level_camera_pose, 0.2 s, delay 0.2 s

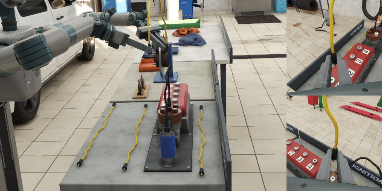R -4 351 1725, 82 47 33, 37 0 -93, 14. L 83 431 2141, 55 48 -69, -78 0 -62, 14. Base. Camera 766, -2 30 95, 100 6 0
R499588681582547533537500407014 L521608785555548431422500438014 B500500500

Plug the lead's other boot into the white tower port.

R500588681582548533537500407000 L522608785555548431422500438000 B486500500
